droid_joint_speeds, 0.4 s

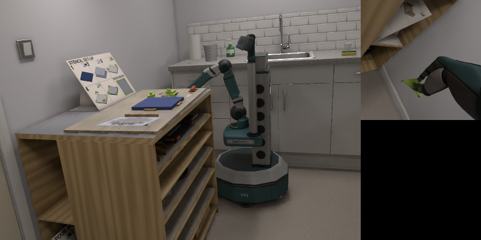R joints -10 7 122 2 -13, 582 98 565, 24 -10 -97, 92 34 19, 1, tips 15 36 124, 16 58 126, 7 45 63. Torso joints 126. Base. Camera -269 2196 1227, 32 -91 -28, -95 -30 -9

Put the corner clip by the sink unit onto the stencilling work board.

[-0.13, -0.40, -0.39, 0.72, 0.01, 1.00, 0.000, 0.000, 0.000, 0.000, 0.000, 0.000, 0.000, 0.000, 0.000, 0.000, 0.000, 0.000, 0.000]
